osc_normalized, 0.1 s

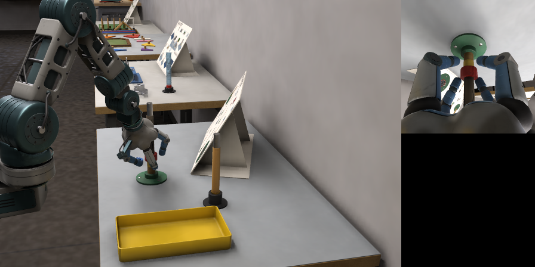R 497 103 80, 40 36 -85, -2 92 38, 56, tips 0 -38 157, 38 0 158, 0 37 157, -37 0 157. Base. Camera 106 -1155 642, 38 86 -35, 91 -40 1

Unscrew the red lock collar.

[-0.002, 0.004, 0.005, 0.001, -0.010, -0.297, 0.30, 0.000, 0.000, 0.000, 0.000, 0.000, 0.000, 0.000, 0.000, 0.000, 0.000, 0.000, 0.000, 0.000, 0.000, 0.000]
